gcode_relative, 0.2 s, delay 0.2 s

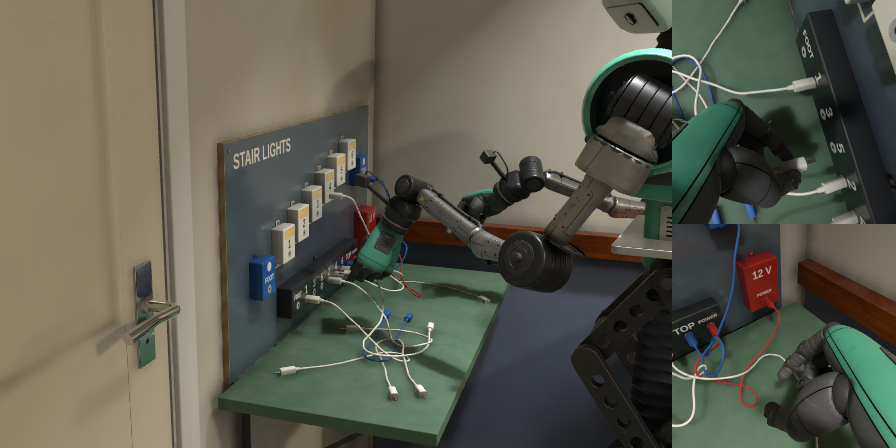R 455 -143 958, 43 41 -81, 70 -71 1, 14, tips 15 27 124, 16 68 125, 6 43 74, -10 40 66, -22 39 60. L 577 116 913, 64 -38 -67, 11 -81 57, 1, tips 16 -36 124, 16 -59 125, 7 -45 63, -10 -43 56, -22 -41 51. Base. Camera -159 1525 1389, 47 -85 -23, -87 -48 1

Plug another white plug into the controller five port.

T1 G91 G1 X0.0 Y0.0 Z0.0 A0.0 B0.0 C0.0 S14.0
T2 G91 G1 X4.5 Y0.5 Z-8.4 A0.0 B0.0 C0.0 S0.0
